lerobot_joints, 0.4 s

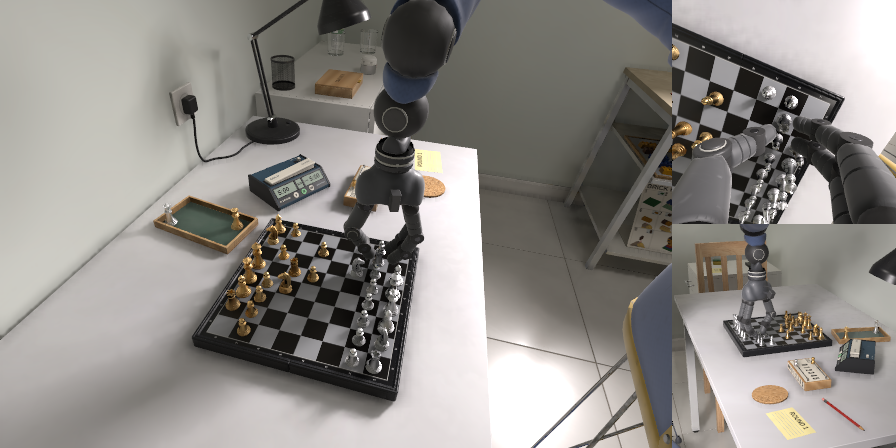R joints 119 40 -124 136 -65 5 -24, 539 -191 62, 0 0 -100, -91 -42 1, 20, tips 0 -22 177, 15 21 178, -15 21 178. Torso joints 536. Camera 442 338 532, 26 -74 -62, -93 -36 4
{"j1.pos": 118.8, "j2.pos": 39.7, "j3.pos": -123.9, "j4.pos": 135.6, "j5.pos": -65.0, "j6.pos": 5.4, "j7.pos": -24.3, "grip.pos": 13, "thumb_x.pos": 0.0, "thumb_y.pos": -21.9, "thumb_z.pos": 176.7, "index_x.pos": 15.2, "index_y.pos": 20.7, "index_z.pos": 177.8, "middle_x.pos": -15.2, "middle_y.pos": 20.5, "middle_z.pos": 178.2, "t1.pos": 536.2}

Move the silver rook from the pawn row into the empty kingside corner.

{"j1.pos": 118.2, "j2.pos": 39.7, "j3.pos": -124.0, "j4.pos": 135.6, "j5.pos": -64.9, "j6.pos": 4.6, "j7.pos": -24.2, "grip.pos": 12, "thumb_x.pos": 0.0, "thumb_y.pos": -20.0, "thumb_z.pos": 177.7, "index_x.pos": 15.2, "index_y.pos": 18.7, "index_z.pos": 178.8, "middle_x.pos": -15.2, "middle_y.pos": 20.6, "middle_z.pos": 178.2, "t1.pos": 536.3}
